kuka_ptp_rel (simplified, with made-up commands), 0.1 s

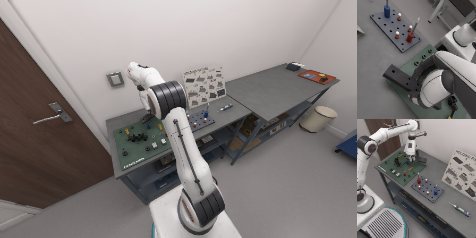R joints -2 34 70 -48 115 127, 662 -38 97, 30 2 -96, -90 -32 -29, 34, tips 21 40 176, 33 95 178, 9 95 178, -15 60 80, -31 59 73. Torso joints 438. Base. Head -28 45. Camera 14 118 657, 63 -34 -70, -47 -88 0

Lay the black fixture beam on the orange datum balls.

PTP_REL {A1 0.05, A2 -0.61, A3 0.78, A4 -2.70, A5 -2.14, A6 -5.08}
GRIP(19.4)
